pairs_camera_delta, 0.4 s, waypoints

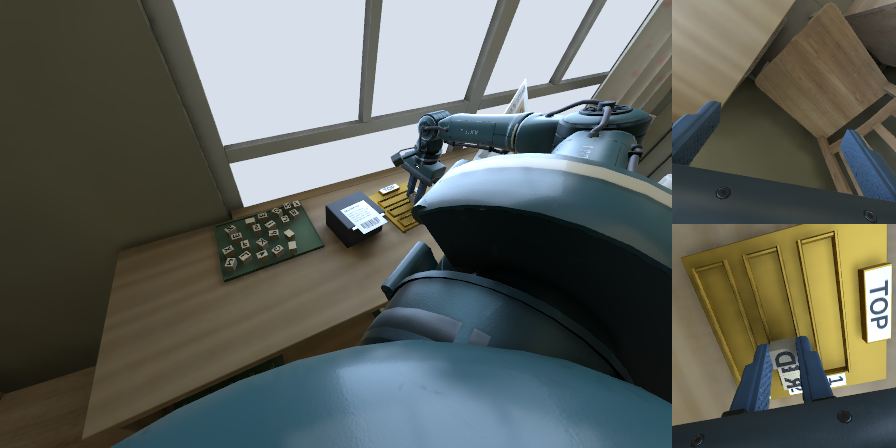R 231 -84 739, -1 71 70, -51 -61 61, 23. L -507 84 259, 0 71 71, -65 54 -54, 110. Base. Head -50 45. Camera 1292, 0 -71 -71

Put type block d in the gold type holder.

R: position x=+1 y=+10 z=+12 rotation rx=+0.0 ry=+0.0 rz=-0.2 grip=-23 | L: position x=+0 y=+0 z=+0 | base forward=+0 left=+0 turn_left=+0.0
